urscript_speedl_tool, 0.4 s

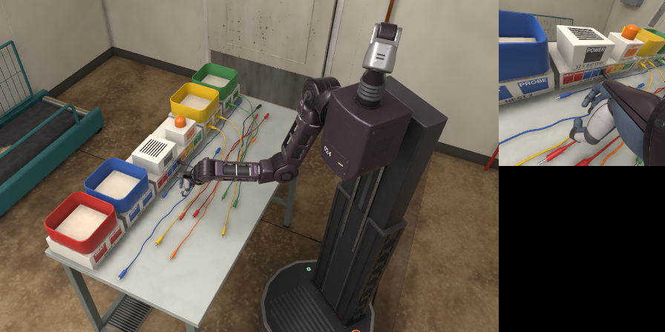R -206 1186 1061, -37 90 -22, -27 13 95, 13, tips 14 21 91, 14 57 92, 6 36 62, -9 34 55, -18 33 50. Base. Camera 1262, 3 70 71, 100 -4 0

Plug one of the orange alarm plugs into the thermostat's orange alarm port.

speedl(in_tool([0.068, -0.221, 0.064, 0.27, -0.02, -0.90]), a=5)
rq_move(214)
set_thumb([0.000, 0.000, 0.000])
set_index([0.000, 0.000, 0.000])
set_middle([0.000, 0.000, 0.000])
set_ring([0.000, 0.000, 0.000])
set_little([0.000, 0.000, 0.000])
set_base([0.000, 0.000, 0.000])
